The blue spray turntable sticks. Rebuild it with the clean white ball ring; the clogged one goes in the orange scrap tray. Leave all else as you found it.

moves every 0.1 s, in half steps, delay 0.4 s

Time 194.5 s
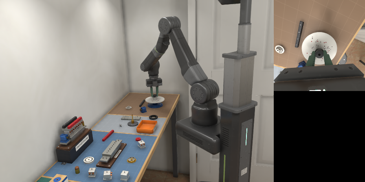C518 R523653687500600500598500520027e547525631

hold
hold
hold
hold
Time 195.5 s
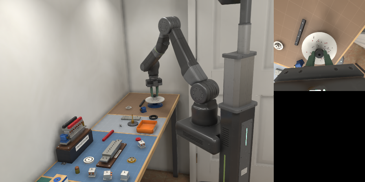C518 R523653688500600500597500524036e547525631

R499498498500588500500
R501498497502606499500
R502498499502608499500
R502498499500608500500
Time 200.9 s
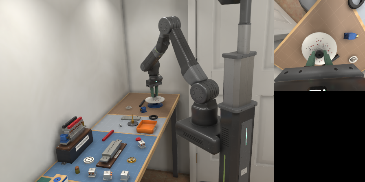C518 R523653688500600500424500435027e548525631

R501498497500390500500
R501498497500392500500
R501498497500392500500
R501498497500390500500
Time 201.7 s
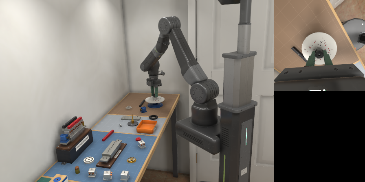C518 R523653688500600500564500423027e547525631

R501498497500438500500
R501498497500478500500
hold
hold
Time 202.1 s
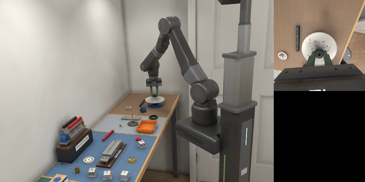C518 R523653688500600500600500496027e547525631

R501498497500502500510
hold
hold
hold
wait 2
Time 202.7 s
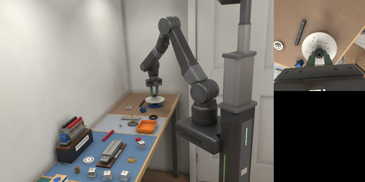C518 R523653688500600500597500525027e547525631

R500498500500508500500
R500498500500546500500
R502498499500588500500
R502500499500606500500
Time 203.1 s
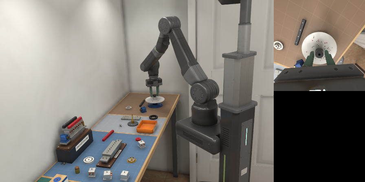C518 R523653687500600500597500525037e547525631

R502500499500608500500
R501498497500608500500
R499498498500610500500
R499498498500610500500
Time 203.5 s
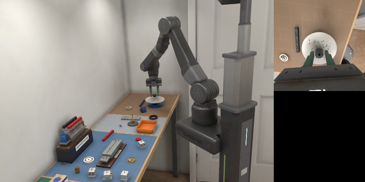C518 R523653687501600500599499490037e547525631

R502498499500608500500
R502498499500608500500
R502500499500608500500
R499500498500608500500
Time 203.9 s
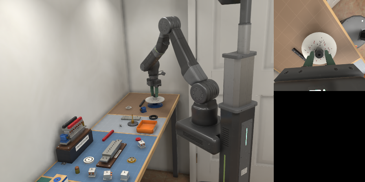C518 R523653687500600499559499419037e547525631

R501498497500608500500
R502498499500610500500
R502498499500610500500
R499500498500608500500
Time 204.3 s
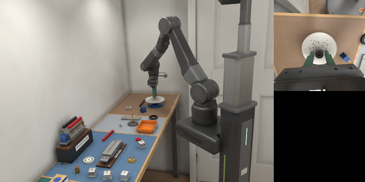C518 R523653688500600499470499405037e548525631

R499498498500608500500
R502498499500608500500
R502498499500608500500
R501500497500610500500
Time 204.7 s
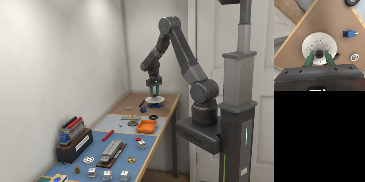C518 R523653688499600500409499458037e548525631

R501500497500610500500
R502498499500608500500
R502498499500608500500
R502498499500608500500
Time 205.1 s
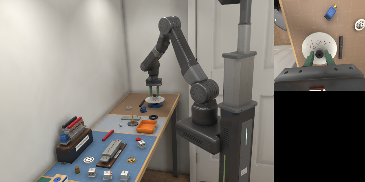C518 R523653688500600500408500539037e548525631

R499498498500608500500
R499500498500610500500
R501500497502602499500
R502498499502562499500
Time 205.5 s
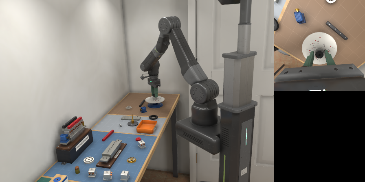C518 R523653688500600500467500595037e548525631

hold
R502498499500502500500
hold
R502500499501500502463
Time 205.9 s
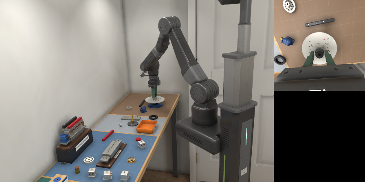C518 R523653687501600500542499591037e547525631

hold
R501498497500500500500
R499498498
hold
hold
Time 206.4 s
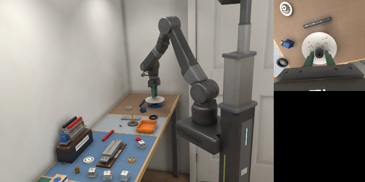C518 R523653688501600500545500589037e548525631

R499498498500492500500
R499498498500454500500
R499498498500412500500
R499498498500394500500
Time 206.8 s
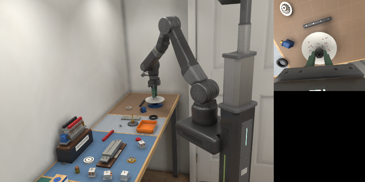C518 R523653688500600500545500589027e547525631

R499498498500390500500
R499498498500390500500
R499498498500390500500
R499498498500390500500
